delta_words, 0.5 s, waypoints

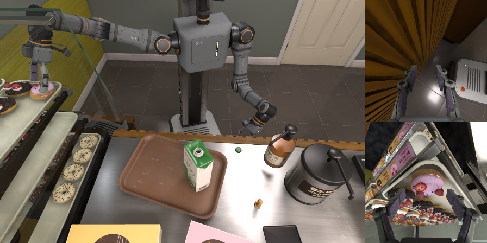R -530 499 606, -33 86 -39, 69 -6 -73, 95. L 276 963 662, -54 79 -29, -47 0 88, 44. Camera 1687, -2 76 65, 100 2 0

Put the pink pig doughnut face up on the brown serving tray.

R left 2 down 29 near 6 tipaway 3 tipright 3 L right 0
